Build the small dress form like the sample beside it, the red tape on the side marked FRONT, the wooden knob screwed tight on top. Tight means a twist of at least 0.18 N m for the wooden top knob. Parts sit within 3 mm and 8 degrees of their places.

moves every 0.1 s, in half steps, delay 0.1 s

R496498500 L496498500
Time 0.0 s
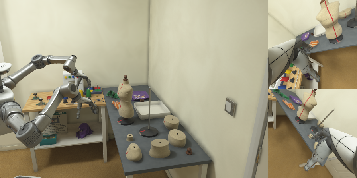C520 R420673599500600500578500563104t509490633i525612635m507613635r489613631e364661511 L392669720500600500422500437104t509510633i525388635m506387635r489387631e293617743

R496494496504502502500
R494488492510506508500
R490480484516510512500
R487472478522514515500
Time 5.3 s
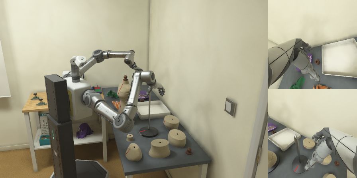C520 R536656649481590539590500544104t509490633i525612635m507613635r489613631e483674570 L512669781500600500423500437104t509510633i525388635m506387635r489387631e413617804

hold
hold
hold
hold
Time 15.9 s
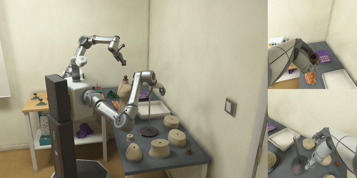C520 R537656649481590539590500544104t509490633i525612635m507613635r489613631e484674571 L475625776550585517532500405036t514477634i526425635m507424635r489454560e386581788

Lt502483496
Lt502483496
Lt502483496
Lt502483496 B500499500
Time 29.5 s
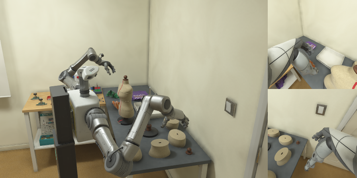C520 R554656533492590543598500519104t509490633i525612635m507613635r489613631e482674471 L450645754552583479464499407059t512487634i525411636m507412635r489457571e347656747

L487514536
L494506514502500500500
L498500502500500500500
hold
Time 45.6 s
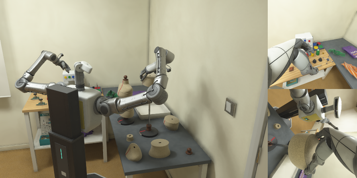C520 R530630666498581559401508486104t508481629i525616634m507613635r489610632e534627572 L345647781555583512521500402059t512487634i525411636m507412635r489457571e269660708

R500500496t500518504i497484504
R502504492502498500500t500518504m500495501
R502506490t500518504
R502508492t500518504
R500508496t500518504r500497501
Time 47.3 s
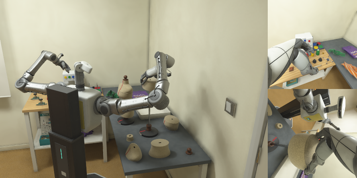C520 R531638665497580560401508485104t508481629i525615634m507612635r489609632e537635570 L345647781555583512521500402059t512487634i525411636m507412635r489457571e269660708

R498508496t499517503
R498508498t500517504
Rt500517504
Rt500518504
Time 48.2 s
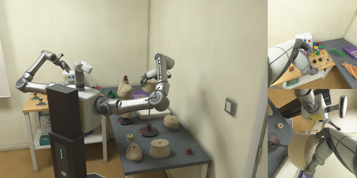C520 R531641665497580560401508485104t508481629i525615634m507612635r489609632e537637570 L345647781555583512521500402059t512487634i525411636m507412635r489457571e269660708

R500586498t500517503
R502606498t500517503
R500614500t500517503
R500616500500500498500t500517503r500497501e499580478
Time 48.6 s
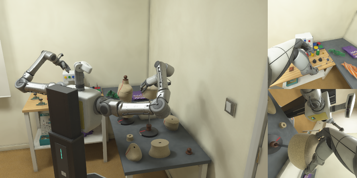C520 R531657664497580560402508484104t508481629i525615634m507612635r489609631e540650567 L345647780555582512521500402059t512487634i525411636m507412635r489457571e269660708

R500618500t500517503e495570480
R500618500t500517503e491564480 Le500502500
R500616500t500517503e489558480
R498618500t500517503m499494500r501498500e488554482
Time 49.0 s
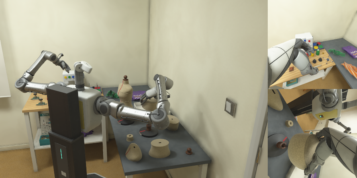C520 R531681664497580561402509484104t508481629i525615634m507613635r489610632e539666563 L345647780555582512521500402059t512487634i525411636m507412635r489457571e269660708

R500616500500500500500t500517503e488552486
R500612500t500517503e488548488
R498598500t500517504r500497501e490538492
R500580500t500517504
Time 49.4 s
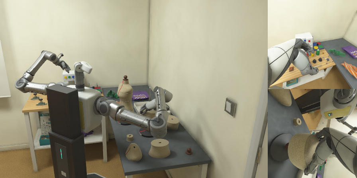C520 R531705665497579561402509484104t508481629i525615634m506612635r489610631e536677560 L345647780555583512521500402059t512487634i525411636m507412635r489457571e269661709

R500556500t500517504m500495501
R500534500t500517504
R500516500t500517504
Rt500517503
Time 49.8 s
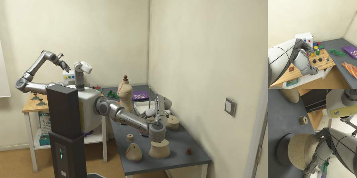C520 R531718664497579561402509484104t508481629i525615634m507612635r489609632e535683559 L345647780555583512521500402059t512487634i525411636m507412635r489457571e269661709

Rt500517503
Rt500517503
R500498498500500500500t500517503
Rt500517503
Rt500517503
Rt500517503
Rt500517503
Rt500517503
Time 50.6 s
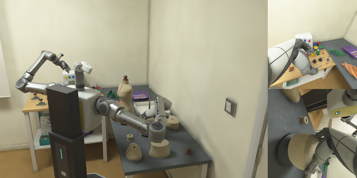C520 R531718664497579561402509484104t508481629i525614634m506613635r489610632e535683559 L345647781555583512521500402059t512487634i525411636m507412635r489457571e269661709

Rt500517503
Rt500517503
Rt500517503
Rt499517503
Rt499517503
Rt499517503
Rt499517503
Rt500510503i499491503m500497501r500499500
Rt500502500i500499500m500499500r500499500
Rt500499500i500501500m500501500r500501500
Rt500499499i500502499
Ri500502499m500501499r500502500
Rt500500499m500502499
Rt500496498i499505497m500504498r500504499
Rt499493497i499512493m500511494r500510495
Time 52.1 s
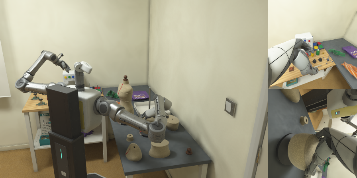C520 R530718664498579561402509484104t507478627i525616633m506615634r489612632e535683559 L345647781555582512521500402059t512487634i525411636m507412635r489457571e269661709

Rt499491496i499511490m500513492r500511493
Rt499491493i500513487m500512491r500512492
Rt500495495i501509491m500508494r500509494
Rt500498497i501506496m500504496r500509494
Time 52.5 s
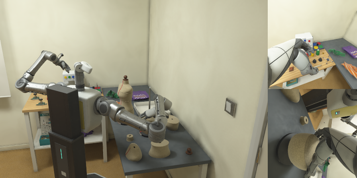C520 R531718664497579561402509484104t506468622i524628623m507629625r489625624e535683559 L345647781555583512521500402059t512487634i525411636m507412635r489457571e269661709

R498492494t500502502i500501500
R499476480t500500502i500499501
R501456464t500501502
R501436450
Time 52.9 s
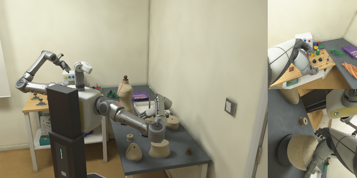C520 R531715662498579561402509484104t506469623i525632622m507631622r489632619e534683557 L345647781555583511521499402059t512487634i525411636m507412635r489457571e269661709

R499426446500502502500
R493430454502512504500
R493450472506522504500
R502480494508526504500e473518473
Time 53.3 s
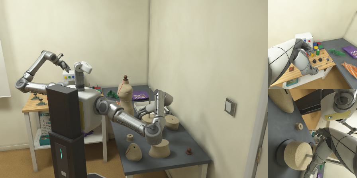C520 R530701653500578562401508490104t506470623i525632622m507632622r489632619e529683551 L345647781555582512521500402059t512487634i525411636m507412635r489457571e269661709

R512504508508526504500
R518514510506522504500
R516514506504514502500
R510508502502506500500
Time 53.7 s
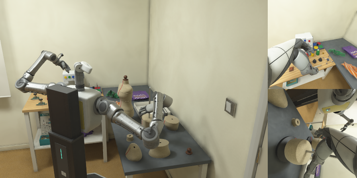C520 R533702654509576565400506507104t506470623i525632622m507632622r489632619e525687547 L345647781555583512521499402059t512487634i525411636m507412635r489457571e269661709

R502500500
hold
hold
B500500498
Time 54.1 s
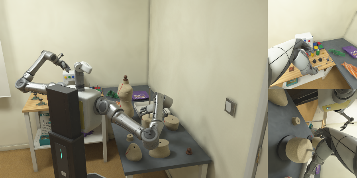C520 R534702654510575565401506509104t506470623i525632622m507632622r489632619e524688547 L345647781555583512521500402059t512487634i525411636m507412635r489457571e269661709

B501502490
B503505477
B505508462
B507511450
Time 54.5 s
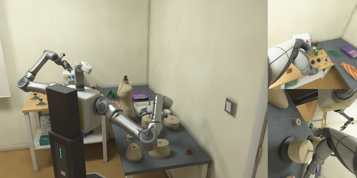C520 R534702649513575565401506513104t506470623i525632622m507632622r489632619e521688544 L351647784556582509517500401059t512487634i525411636m507412635r489457571e271661713

B508513439
B509514431
B510515424
B511516422
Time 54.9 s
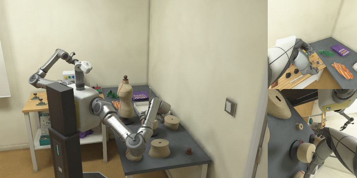C520 R533702630524575561405506530104t506470623i525632622m507632622r489632619e503688530 L377647796557582499499500400059t512487634i525411636m507412635r489457571e284661739

B511516421
B510515424
B509514430
B508513439
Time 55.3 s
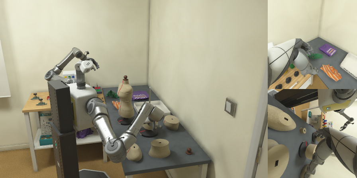C520 R527702608537575555414506551104t506470623i525632622m507632622r489632619e475688516 L411648803555583486477499403059t512487634i525411636m507412635r489457571e308661768

B507511449
B505508461
B504505475
B502502489
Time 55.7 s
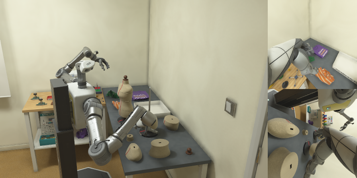C520 R521702595544575549422506562104t506470623i525632622m507632622r489632619e455688511 L433648804552583479464499407059t512487634i525411636m507412635r489457571e328661785

hold
hold
hold
hold
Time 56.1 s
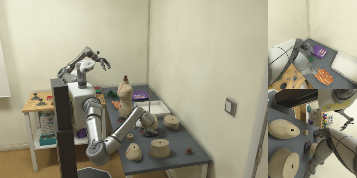C520 R520702593545575549422506563104t506470623i525632622m507632622r489632619e452688510 L434647804552583479463500407059t512487634i525411636m507412635r489457571e331661787

hold
R512496496502510498500t500504502i500497503m500497503r500496503
R528496491506520496500t501508503i500493505m500494505r500493506
R544498491508528496500t501511504i500490507m500491507r500490507
R552502493510534494500t501509504i500489507m500489507r500492505
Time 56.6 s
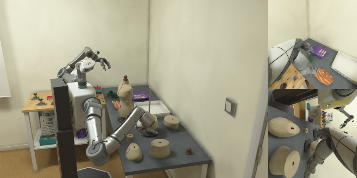C520 R523702593549574547427506568104t507473625i525629625m507629625r489629622e452689510 L434647804552583479463500407059t512487634i525411636m507412635r489457571e331661787

R554508499510536492500i500496503m500495503r500494504
R550516505510538492500i500496503m500495503r500496503e484516500
R540524511510538492500t500503501e480516501
R532532513508538490500t499497499i500496502m500498501e474520501
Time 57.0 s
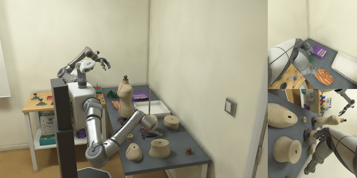C520 R535704592562569538446503584104t508482629i525620631m507620631r489620628e450692511 L434647804552583479463500407059t512487634i525411636m507412635r489457571e331661787

R524540517508538488500t499494497i500499501e470526503
R514542520508536488500t500497498
R507536520506528490500t501504501
R500528516504518492500t500502500
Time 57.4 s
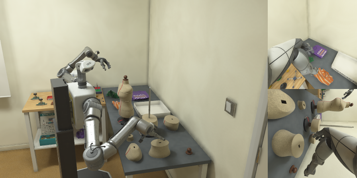C520 R542711595574563523470501595104t507479628i525618632m507618632r489618629e445696511 L434647804552583479463500407059t512487634i525411636m507412635r489457571e331661787

R498514510502510496500t500502501
Rt500502501i500498500
R498500500t500503502i500499500
hold
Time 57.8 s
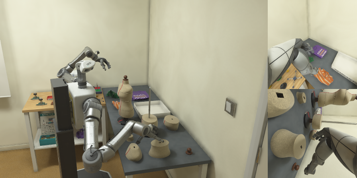C520 R542715597578560517479500598104t508483629i525617633m507618632r489618629e443701513 L434647804552583479463500407059t512487634i525411636m507412635r489457571e331661787

R500504500
R500524502
R502548504502498498500
R502568504
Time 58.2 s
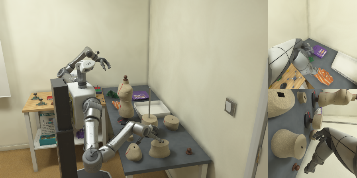C520 R542717598578560517478500598104t508485630i525617633m507618632r489618629e443702513 L434647804552583479463500407059t512487634i525411636m507412635r489457571e331661787

R500572502 L498498498
R498560500
R498542498
R498522498
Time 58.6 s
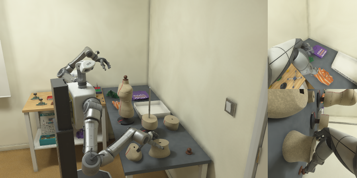C520 R543730598578559518478499597104t508485630i525617633m507618632r489618629e440709515 L434647804552583479463500407059t512487634i525411636m507412635r489457571e331661787

hold
hold
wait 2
Rt500502501i500497502m500499501r500497501
Rt501505503i500494503m500496503r500494502
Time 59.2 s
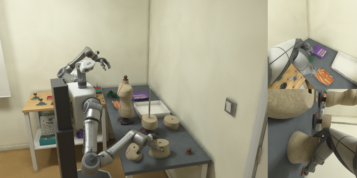C520 R543733598578559518478500597104t508485630i525617633m507618632r489618629e440710516 L434647804552583479463500407059t512487634i525411636m507412635r489457571e331661787

Ri500493503r500494502
Rt501505502i500494501m500495502r500496501
Rt501506501i500496500m500494500r500496501
Rt500503501i500496500m500494500r500494500
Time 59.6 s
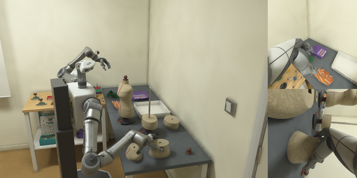C520 R543733598578559518478500597104t509490633i525609636m506613635r489612631e440710516 L434647804552583479463500407059t512487634i525411636m507412635r489457571e331661787

Rt500498499i500495500m500495500r500494500
Rt499496499i500495500m500494500r500495500
Ri500496500m500495500r500494500
Ri500496500m500495500r500494500
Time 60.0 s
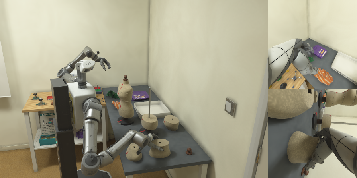C520 R543733598578559518478500597098t509490633i524603636m506606635r489606631e440710516 L434647804552583479463500407059t512487634i525411636m507412635r489457571e331661787

Ri500495500m500495500r500499500
Rm500499500
Rt500508502i500499500m500499500r500498500
Rt500517504i500495501m500497500
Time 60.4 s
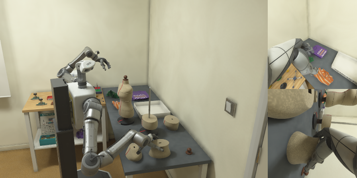C520 R543733598578559518478500597098t508487632i525600635m506602635r489603631e440710516 L434647804552583479463500407059t512487634i525411636m507412635r489457571e331661787

Rt500524504i500489501m500494500r500496501
Rt499521503i499487501m500492500r500495501
Rt499519503i499484500m500489500r500494501
Rt498517502
Rt498518502
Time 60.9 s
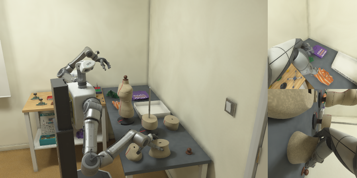C520 R543733598578559518478499597090t510495634i524600636m506602635r489603631e440710516 L434647804552583479463500407059t512487634i525411636m507412635r489457571e331661787

Rt498520503i500486500r500496500
Rt498520503r500496500
R500494500t498520503
R500472502498498500500t498521503m500491499
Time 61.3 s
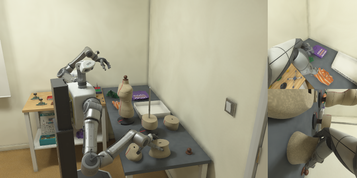C520 R543733598578559518478499597091t509493634i525599635m506601636r489602631e440710516 L434647804552583479463500407059t512487634i525411636m507412635r489457571e331661787

R504446506498496500500t498520503
R512422518500490500500t498520503
R523406529500482500500t498520503
R533400537500476500500t497520503
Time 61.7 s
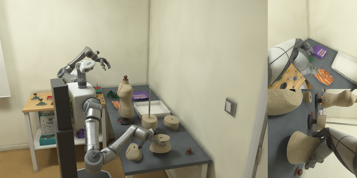C520 R545722601577560522473500596091t509493634i525599635m507602635r489602631e445704514 L434647804552582479463500407059t512487634i525411636m507412635r489457571e331661787

R535402541500474500500t497520503
R533402543500472500500t497520503
R529402543500470500500t497520503
R523400541502468500500t497520503
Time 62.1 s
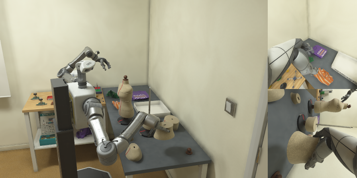C520 R552702610572560536455500589091t509493634i525599635m507602635r489603631e464690514 L434647804552583479463500407059t512487634i525411636m507412635r489457571e331661787

R519398540502468500500t497520503r501495500
R513396536500468500500t497520503
R509394536500466500500t497520503
R503394532500466500500t497519503
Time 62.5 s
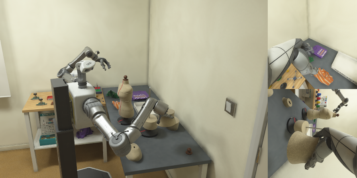C520 R555681619561560551436500577091t509493634i525599635m507602635r489603631e481680520 L434647804552583479463500407059t512487634i525411636m507412635r489457571e331661787

R497392530500466498500t497519503e575454548
R489392526500464498500t497519503e571456550
R481392524502464500500t497520503e567458552
R473394523502464500500t497520503i498486501
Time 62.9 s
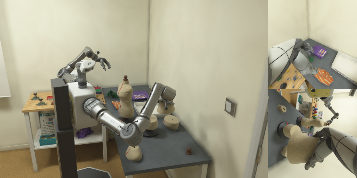C520 R554660626546560565418501558092t509493634i525599635m507602635r490603631e496670529 L434647804552583479463500407059t512487634i525411636m507412635r489457571e331661787

R469394521500464500500t496520503
R463396521500464500500t496519503
R459400525502466500500t496519502i499485500m500490500
R457410533502464500500t496519503e556458573
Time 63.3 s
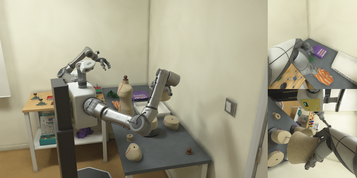C520 R546638631528560575406500535092t509493634i525600636m507602635r489603631e509663541 L434647804552583479463500407059t512487634i525411636m507412635r489457571e331661787

R457418541502462500500t496519502
R461436553500462500500t496518502
R466454563500464500500t496519502i499486500
R472476571502464500500t496518502r500494501
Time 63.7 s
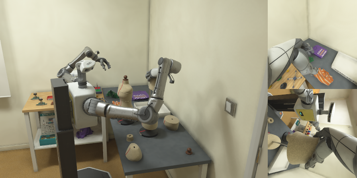C520 R537624640507560579400500509089t509494634i525598636m507601636r489602631e520655557 L434647804552583479463500407059t512487634i525411636m507412635r489457571e331661787

R476494577502462500500t495518502
R482512580502464500500t495518502e534502593
R488524582502466502500t495518502r500496500e528510591
R492526566502474500500t495519502m500492499e520514574
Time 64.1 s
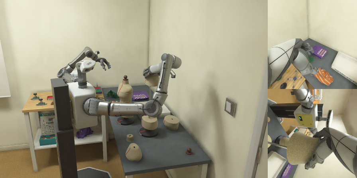C520 R532624657486560579402500483090t509494634i525598636m507601636r489602632e529653577 L434648804552583479463500407059t512487634i525411636m507412635r489457571e331661787

R493522546500482500500t495519502e513508554
R497512520t495519502
Rt495519503
R498498496t495519503
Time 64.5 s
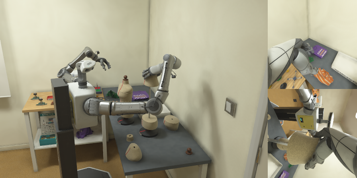C520 R531628666477560577404499471090t509493633i525598636m507600635r489601631e532655588 L434648804552582479463499407059t512487634i525411636m507412635r489457571e331661787

Rt495520503
Rt495520503
Rt495520503m500492500
R500498494t495520503
Rt495519503
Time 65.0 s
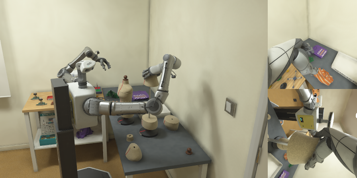C520 R531628666477560577404500472091t509493634i525598636m507601636r489602631e532655588 L434647804552582479463499407059t512487634i525411636m507412635r489457571e331661787

Rt495519502
Rt495519502
Rt495518502
Rt494517502
